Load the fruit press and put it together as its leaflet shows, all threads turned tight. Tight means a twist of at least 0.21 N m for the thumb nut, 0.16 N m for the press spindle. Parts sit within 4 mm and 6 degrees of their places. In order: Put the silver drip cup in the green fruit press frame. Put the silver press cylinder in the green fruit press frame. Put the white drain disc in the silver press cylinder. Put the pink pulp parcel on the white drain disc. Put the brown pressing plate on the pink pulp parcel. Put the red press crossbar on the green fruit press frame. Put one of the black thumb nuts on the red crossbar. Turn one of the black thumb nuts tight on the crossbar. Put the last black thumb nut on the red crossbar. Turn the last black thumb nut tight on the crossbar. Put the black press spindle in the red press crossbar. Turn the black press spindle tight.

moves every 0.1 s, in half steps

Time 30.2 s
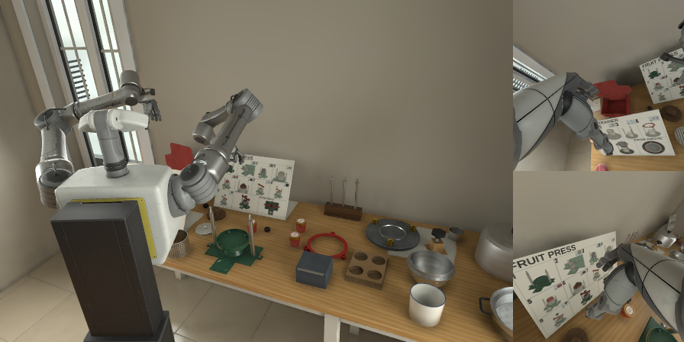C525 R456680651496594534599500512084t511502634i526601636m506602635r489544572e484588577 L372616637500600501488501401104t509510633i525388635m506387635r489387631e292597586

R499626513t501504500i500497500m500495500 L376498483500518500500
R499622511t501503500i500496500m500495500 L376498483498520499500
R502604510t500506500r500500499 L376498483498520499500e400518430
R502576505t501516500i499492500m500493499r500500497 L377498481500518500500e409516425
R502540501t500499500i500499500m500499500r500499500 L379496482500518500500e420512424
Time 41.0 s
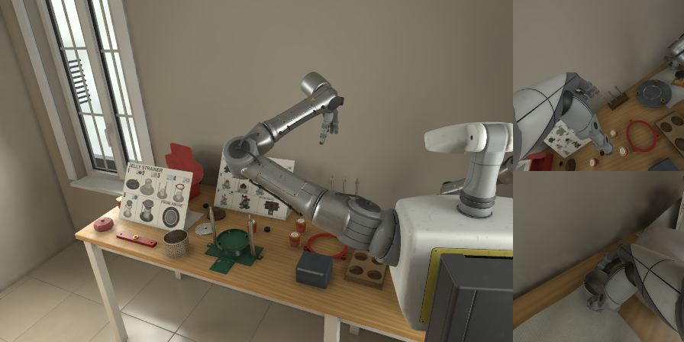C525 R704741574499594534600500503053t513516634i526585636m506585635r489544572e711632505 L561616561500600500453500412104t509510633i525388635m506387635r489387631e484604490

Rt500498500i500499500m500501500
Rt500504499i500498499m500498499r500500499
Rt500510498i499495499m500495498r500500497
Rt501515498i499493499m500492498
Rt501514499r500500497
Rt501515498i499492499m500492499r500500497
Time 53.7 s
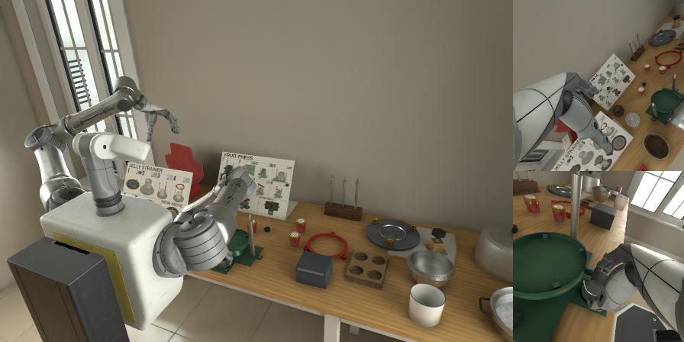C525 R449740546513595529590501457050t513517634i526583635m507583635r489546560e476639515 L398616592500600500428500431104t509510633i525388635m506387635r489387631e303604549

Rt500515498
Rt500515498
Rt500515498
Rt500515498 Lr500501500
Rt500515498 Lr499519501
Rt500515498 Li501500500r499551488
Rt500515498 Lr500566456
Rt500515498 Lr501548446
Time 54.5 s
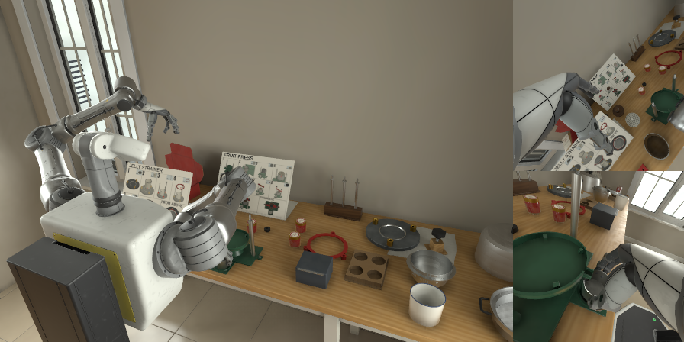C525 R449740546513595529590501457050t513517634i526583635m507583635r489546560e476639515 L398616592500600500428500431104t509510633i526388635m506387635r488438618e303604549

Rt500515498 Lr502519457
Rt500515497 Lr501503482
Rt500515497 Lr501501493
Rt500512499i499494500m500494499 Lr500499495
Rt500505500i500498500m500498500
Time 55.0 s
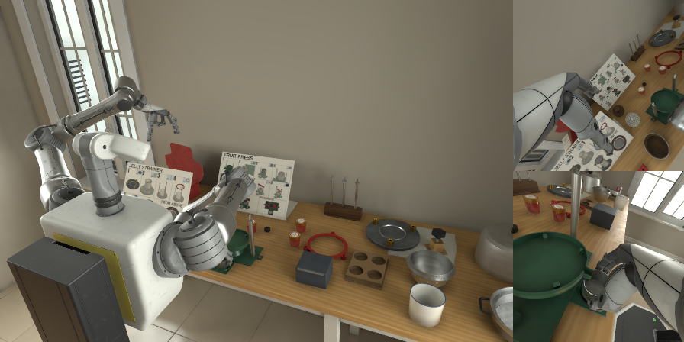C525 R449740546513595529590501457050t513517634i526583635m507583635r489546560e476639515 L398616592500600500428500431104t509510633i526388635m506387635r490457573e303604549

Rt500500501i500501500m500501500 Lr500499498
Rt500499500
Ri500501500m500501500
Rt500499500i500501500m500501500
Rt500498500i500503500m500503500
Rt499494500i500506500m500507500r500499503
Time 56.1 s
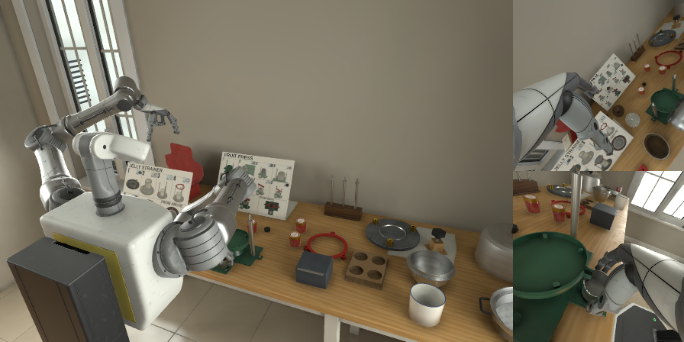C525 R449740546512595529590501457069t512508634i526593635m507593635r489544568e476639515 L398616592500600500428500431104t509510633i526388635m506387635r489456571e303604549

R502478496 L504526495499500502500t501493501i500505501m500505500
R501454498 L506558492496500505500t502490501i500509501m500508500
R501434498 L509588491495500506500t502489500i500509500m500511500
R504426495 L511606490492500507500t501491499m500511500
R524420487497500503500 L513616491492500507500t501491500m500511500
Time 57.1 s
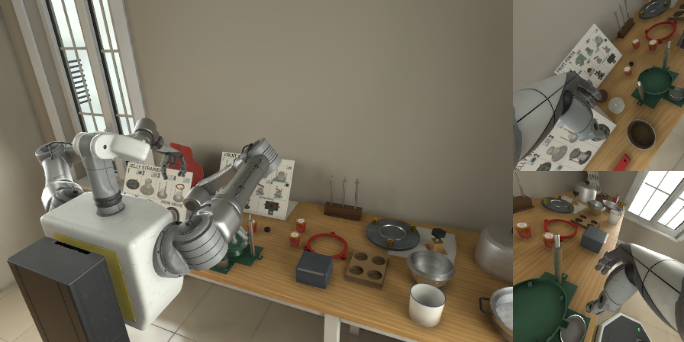C525 R465710538509597523590502457069t512508634i526593635m507593635r489544571e500611506 L402661590489599489429485431057t513484634i526407635m506414635r489456571e304621553

R604432446489502504500 L511620490492500507500t501491500i500511500m500511500
R605434447490502502500 L510620492492500507500t501491500i500511500m500505500
R607434448488500501500 L511620490494500508500t501493500i500511500m500505500
R607432448488500503500 L511618490494500508500t500498500i500505500m500503500
R605430447488502503500 L511618490491500509500t500498500i500505500
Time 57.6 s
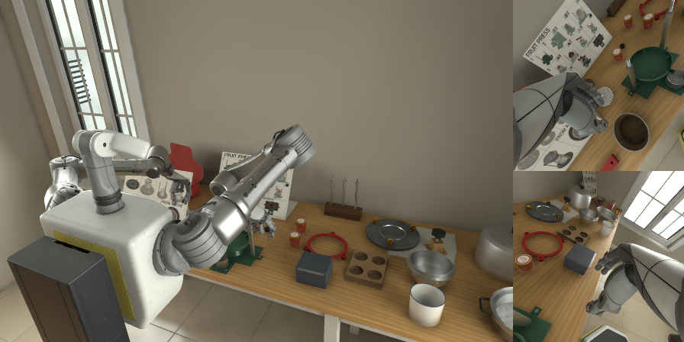C525 R494692524505599514590501457069t512508634i526593635m507593635r489544571e523595485 L404695587481596482430474433029t515471634i526425635m506427635r489456571e310637556

R605432447489502504500 L511616490492500507500t500498499i500502499m500502499
R605432449490500502500 L510602492495500506500t501486496i499507498m500506497r500500498e533556509
R605434449490500502500 L508584493498500505500t500499500i500502500m501500500r500501500e530546507
R603434448490500502500 L504548495498500504500t500494499i500503500m500503500r500500499e520528505
R602432450490500502500 L502518496t499507502i501497501m500497502r500500501e510512502
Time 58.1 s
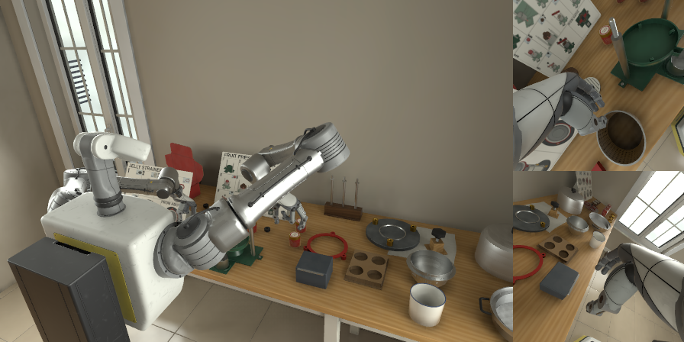C525 R521675511501600506590501457069t512508634i526593635m507593635r489544571e539586456 L406719586475594476432466435019t516466633i525430635m507430635r489457571e316649557

R590440453490500502500 Li500499501
R575450461492502503500
R546470477
R518488490
R501498498499500497500
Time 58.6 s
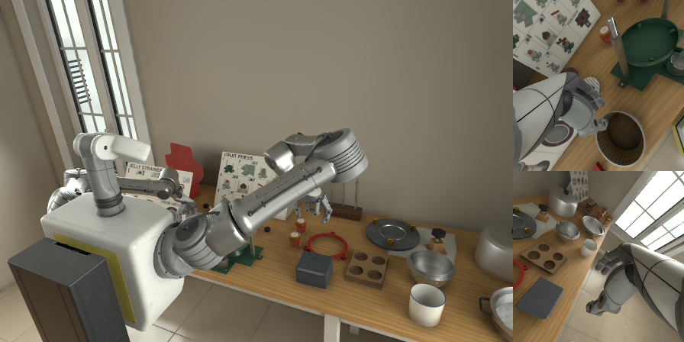C525 R537664503499600501590502457069t512508634i526593635m507593635r489544571e543584439 L407719586475594476432466435025t515470634i525429636m507429635r489457571e316649557

hold
hold
hold
hold
L498498499
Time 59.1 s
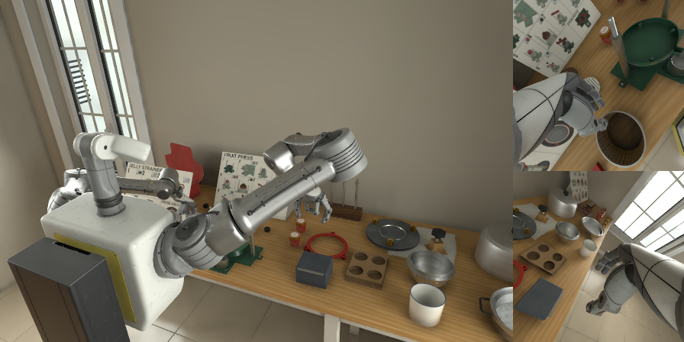C525 R536664503500600500590501457069t512508634i526593635m507593635r489544571e543584439 L406719586476594476432466435025t515470634i525429636m507429635r489457571e316649558

L498498499
R496498498
hold
hold
L498514499
L496532500
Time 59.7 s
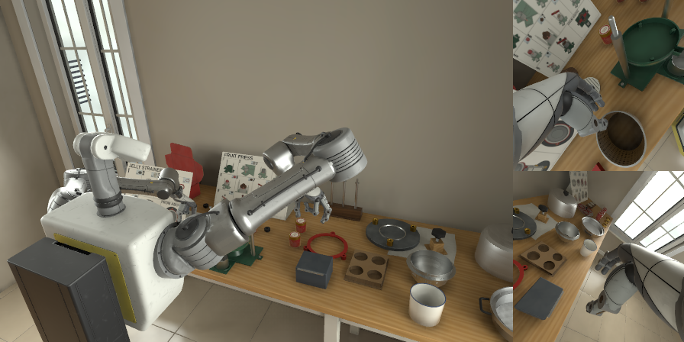C525 R536664503500600500590500457069t512508634i526593635m507593635r489544571e543584439 L406720586476594476432466435025t515470634i525429636m507429635r489457571e316650557

L496552500
L496560498
L497552497
L499538497
L498518499
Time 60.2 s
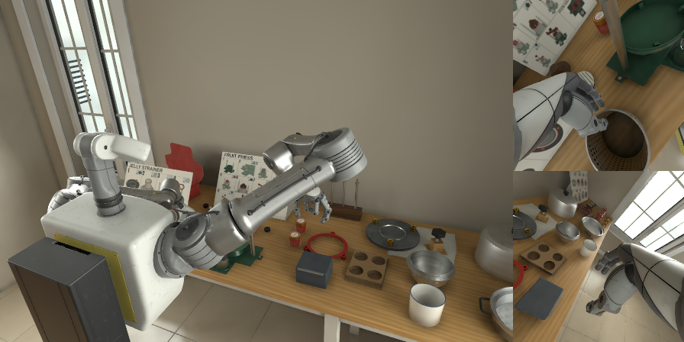C525 R536664503500600500590501457069t512508634i526593635m507593635r489544571e543584439 L406733586475594476432466435025t515470634i525429636m507429635r489457571e317657556

L498506499
hold
Lt500499501i500503500m500502500
Lt501495501i500506500m500505500
Lt501495500i500506500m500505500
Lt501494500i500507500m500505500
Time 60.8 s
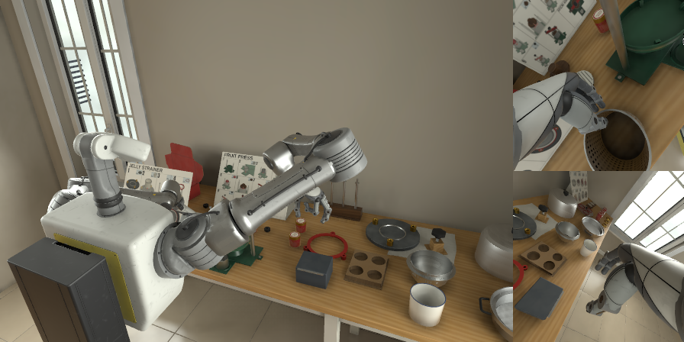C525 R536664503500600500590501457069t512508634i526593635m507593635r489544571e543584439 L406734586476594476432466435017t516467635i525434636m507433636r489456571e317658556

Lt501494500i500507500m500505500
Li500507500m500505500
Lt501495500i500507500m500505500
Lt501494500i500506500m500505500
Li500504499m500505500
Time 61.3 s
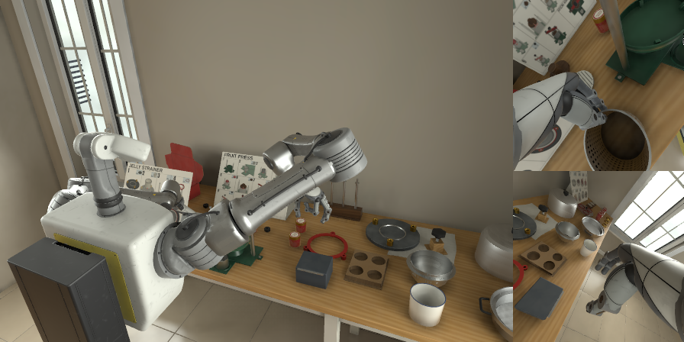C525 R536664503500600500590501457069t512508634i526593635m507593635r489544571e543584439 L406734586476594476432466435003t517460635i526442637m507439636r489456571e317658556

Lt500498499i500504498m500501499
L499500497t501492497i499506498m500502498r500500499
Lt502486495i498506498m500503498r500500497
Lt502481493i498506497m500505497
L499494497t502483494m500504498r500500497
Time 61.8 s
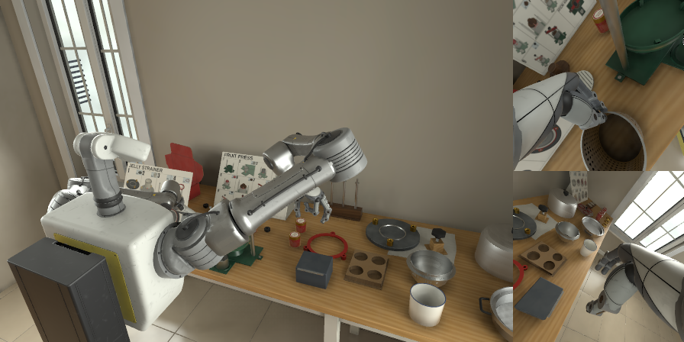C525 R536664503500600500590501457069t512508634i526593635m507593635r489544571e543584439 L406734586476594476432466435000t517459635i525446636m507443634r489456569e317658556

L499476497t501485495r500500497
L501450498t501489497i499504499m499503499r500500497
L510418498t501488496r500500497
L521392497t501487496r500499497e515442520
L533378495499500502500t501485495i499505498m500505498r500499497
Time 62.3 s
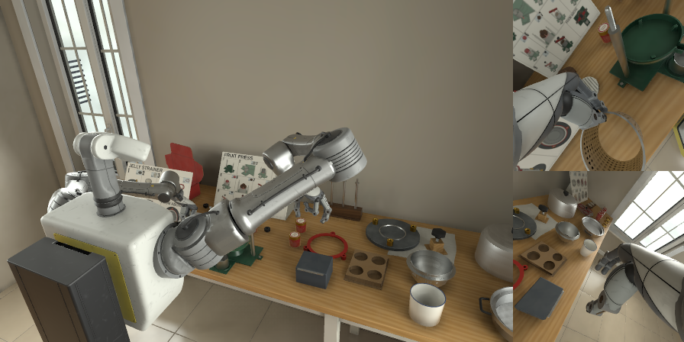C525 R536664503500600500590500457069t512508634i526593635m507593635r489544571e543584439 L408720586476594477432467435000t517459635i526445636m506443634r489456564e317650558

R501500498 L539372496t502484495i498507498r500499497
L543374493t501484494i498507497m500506497
L545372494t501484494r500499498
L550374492t501485494
L557378491t501485495i497509497r499498499
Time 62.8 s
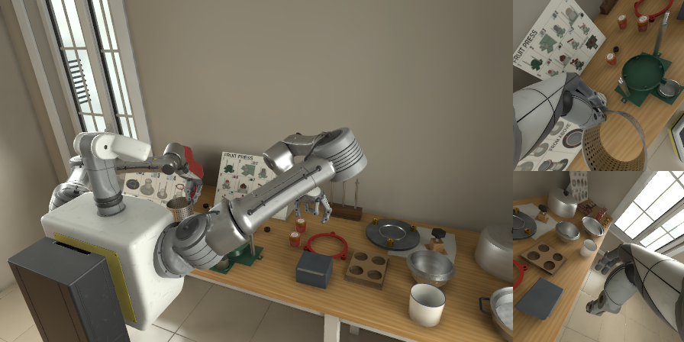C525 R536665503500600500590500457069t512508634i526593635m507593635r489544571e543584439 L417691585476594477432466434000t517458634i527444636m507443634r489455561e325635563

L575394490t501485495
Re499502508 L591410489t501485495e597456522
L610436486t501485495e613464518
L619458484t501485494i498507497
L625486482t501485494
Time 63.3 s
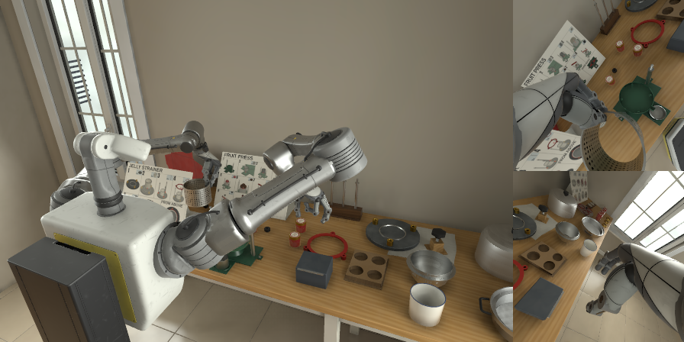C525 R536665503500600500590500457069t512508634i526593635m507593635r489544571e543584439 L443669582475594476433465435000t517459635i526445636m507443634r488453560e350625568

L624510484t501485494
L610544486t501484494i499505498
L592574487501498498500t501484495
L559604492t501484495
L530620496t501484495
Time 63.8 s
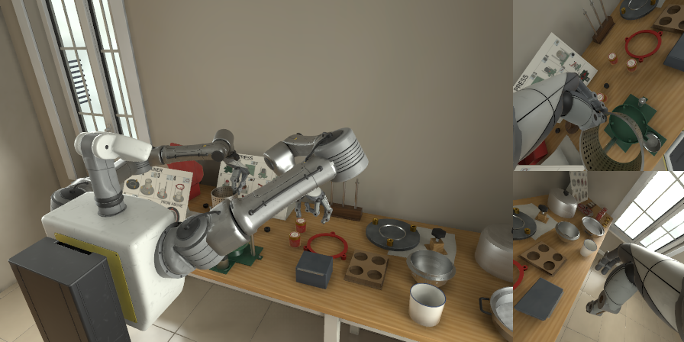C525 R537665503500600501590501457069t512508634i526593635m507593635r489544571e543584439 L469682579475594475433465435000t517460635i526447635m507444634r488453560e375633566

L507626499t501484495e515572491
L498622499t501484494e504566491
L495602498t501483494
L495578498t501483494i498504499
L495544498t501483494
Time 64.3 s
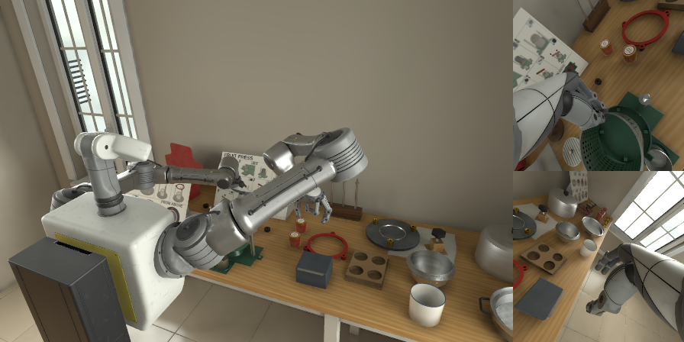C525 R536665503500600501590501457069t512508634i526593635m507593635r489544571e543584439 L471709579475594476433465434000t517459635i526447635m507443634r488453560e377648564

Lt501484494
Lt501484494
Lt501484495
Lt501484495
Lt501484495
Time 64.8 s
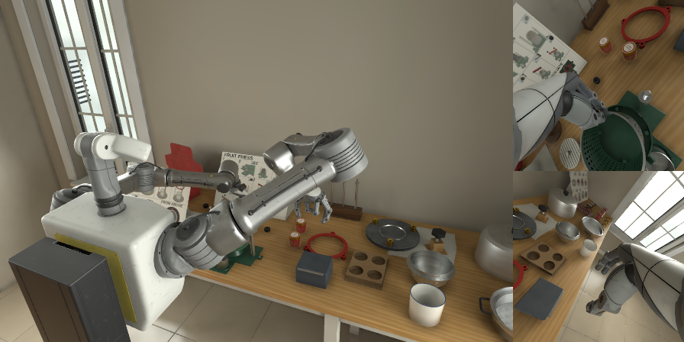C525 R536665503500600501590501457069t512508634i526593635m507593635r489544571e543584439 L471711579476594476433466434000t517459634i526446636m507443634r488453560e376649563

L497498501t501484494m499506497
Lt501484494
L496498500t501484494
Lt501484495
Lt501484495
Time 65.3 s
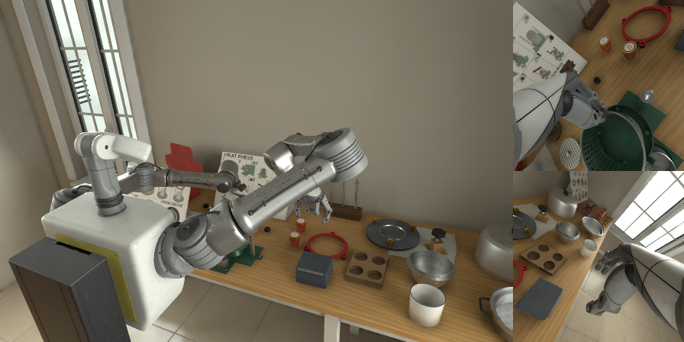C525 R536665503500600501590501457069t512508634i526593635m507593635r489544571e543584439 L470712579476594476433466434000t517459635i526445636m506443634r488453560e376650563

Lt501484495
L499502497t501484494
L501514494503500497500t501484494
L500524491t501484494
L498526495t501485495
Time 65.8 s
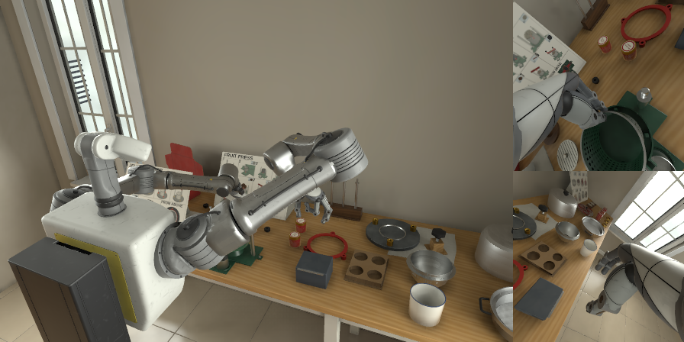C525 R536665503500600501590501457069t512508634i526593635m507593635r489544571e543584439 L471714579477595478432468434000t517458635i526445636m506443634r488453560e376652563

L496524498t500485495
L496520498t500485494
L496514498t500484494
Lt500484494
Lt500484495
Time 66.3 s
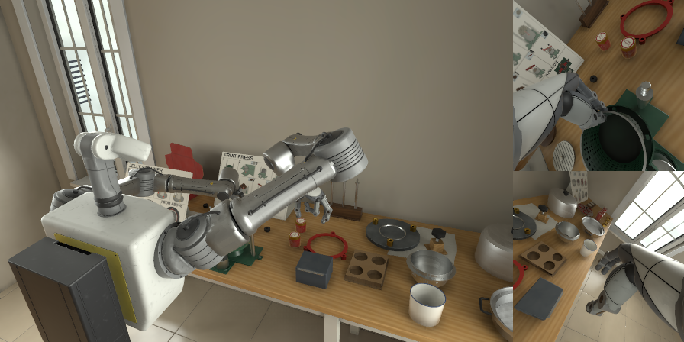C525 R536665503500600501590501457069t512508634i526593635m507593635r489544571e543584439 L471719578477595478432468434000t517459634i526446636m506444634r488453560e376654562

Lt500484495
Lt500484494
L496502498501500498500t500492497i499503499m500503498
Lt500500499i500499500m500501500
Lt500501500m500499500
hold
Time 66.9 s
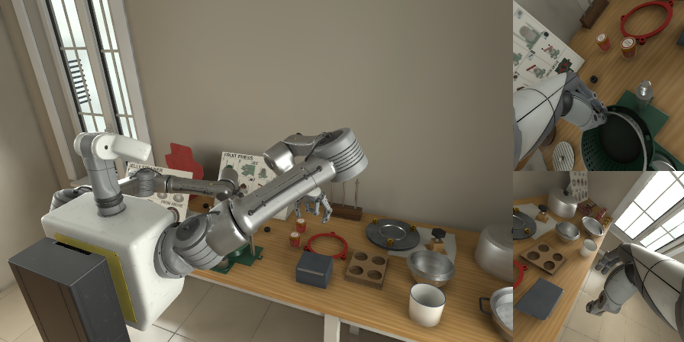C525 R536665503500600501590501457069t512508634i526593635m507593635r489544571e543584439 L471719578478595478432469433000t517461635i525446635m506444634r488453560e376655562

Lt500499500i501496501m500498500
Lt500499500i501493502m500498501
Lt500503499i501490500m500494500
Lt499506499i502484499m500491501r500502505
Li500488499m501492501r500501505
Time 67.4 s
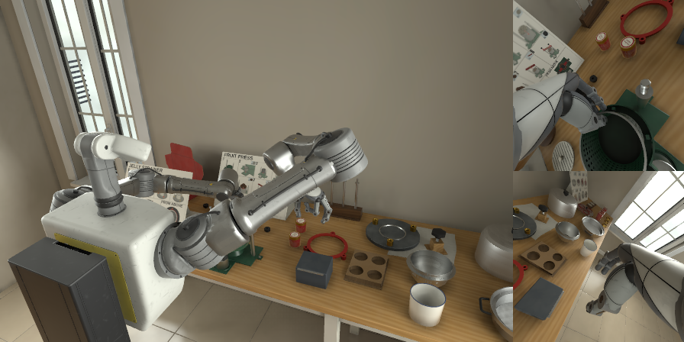C525 R536665503500600501590501457069t512508634i526593635m507593635r489544571e543584439 L471720578478595478432469434014t516466634i526436635m506436634r489454563e375655562

Lt500502500i500494500m501496501r500501506
Lt500499500r501501506
hold
L498484499i500501500r501502504
L498462499r500501502
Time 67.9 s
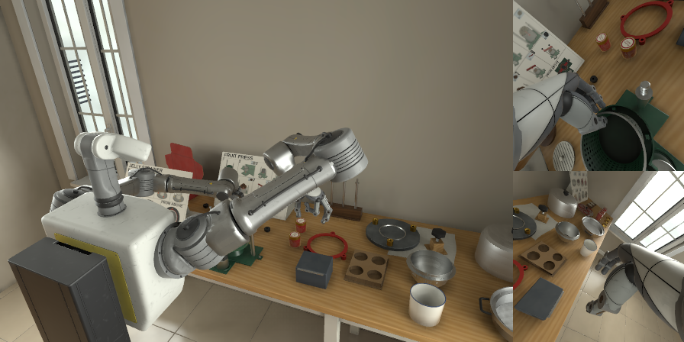C525 R536665503500600501590501457069t512508634i526593635m507593635r489544571e543584439 L471718578478595478432469434016t516466634i526433636m507434635r490456570e375655562

L498438499
L496420498e504452511
L498414499
L498418499
L496442498
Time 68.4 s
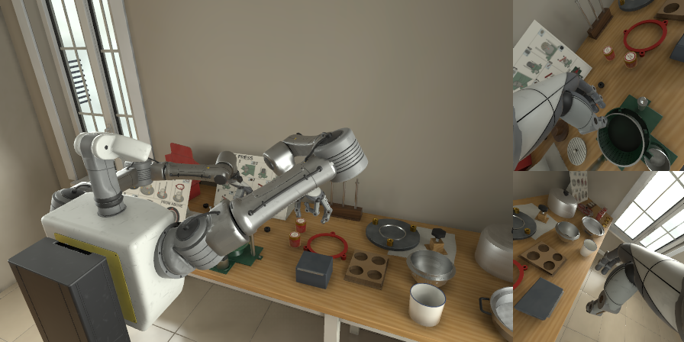C525 R536665503500600501590501457069t512508634i526593635m507593635r489544571e543584439 L471699578478595478432469433016t516466634i526433636m507434635r489457571e375644565

L496470498
L498492499
hold
hold
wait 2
Lt499504501i499494501m500503498
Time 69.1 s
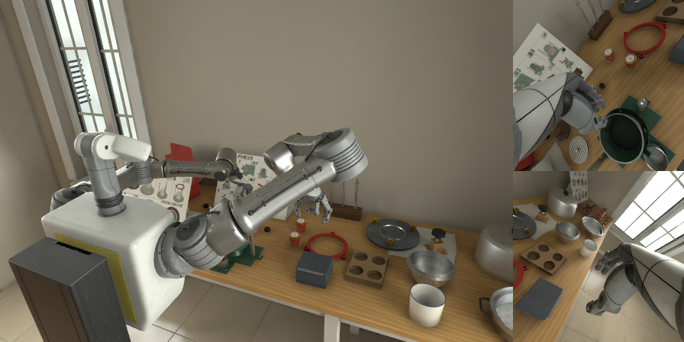C525 R536665503500600501590501457069t512508634i526593635m507593635r489544571e543584439 L471697578478595478432469434016t516466634i526433636m507434635r489457571e375642565

Lt497518503i498479503m499515485
Lt495533501i497465501m499519465
Lt494537498i494463498m499513456
L496498498t496528496i494475496m500504466
Li494488497m501501483
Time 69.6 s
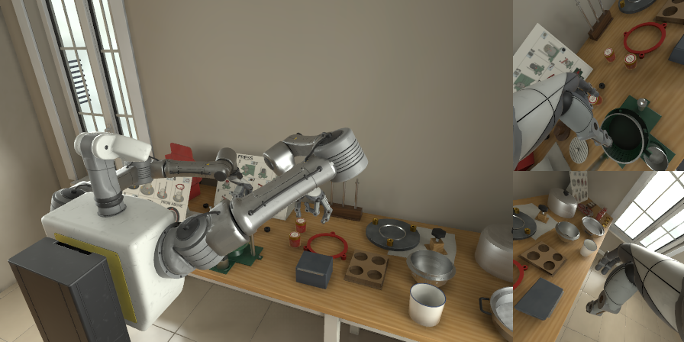C525 R536665503500600501590501457069t512508634i526593635m507593635r489544571e543584439 L471697578478595478432469434066t510504634i520391636m506452589r489457571e375642565

Lm501502493
Lm501500495
L495500502t500496501i499501500
L487506518503500499500t501492501i499505501m500499498
L478514538504500500500t502489501i500508501
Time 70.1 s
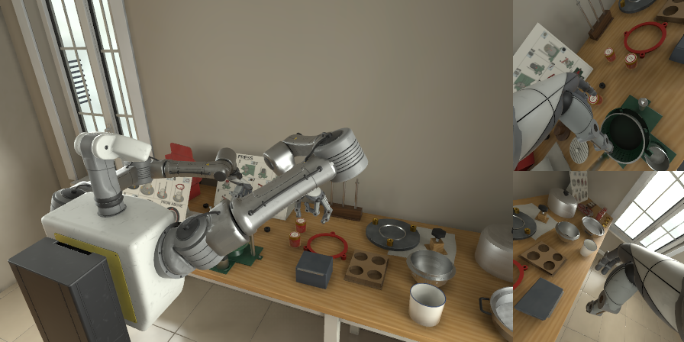C525 R536665503500600501590501457069t512508634i526593635m507593635r489544571e543584439 L471697580478595479432469433069t509506634i516390635m507453581r489457571e374642565

L467526564508500497500t502489500i500510501
L456534581511500496500t502490500i500510500
L444536589513500495500t502490500i500510500
L433534588515502496500t502489500i500510500e450512504
L418530579518502495500t502489500i500511500
